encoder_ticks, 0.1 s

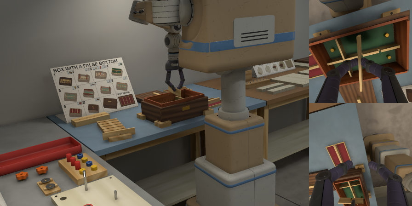R joints 116 34 -115 133 -69 9 15, 292 -238 1073, 0 0 -100, -99 16 0, 34, tips 0 -25 146, 0 25 147. L joints 91 -2 -112 83 -68 3 79, 367 63 963, 0 0 -100, 11 99 0, 0, tips 0 6 145, 0 -9 145. Torso joints 632. Base. Camera -1138 912 1381, 87 -42 -27, -45 -89 -7
3371,2439,737,3564,1267,2147,2220,34,0,-25,146,0,25,147,3087,2026,775,2997,1270,2084,2953,0,0,6,145,0,-9,145,632,0,0,2048

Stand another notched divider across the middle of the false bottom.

3371,2439,737,3564,1267,2147,2220,34,0,-26,147,0,26,147,3084,2043,778,3014,1281,2073,2952,0,0,-19,129,0,30,116,632,0,0,2048
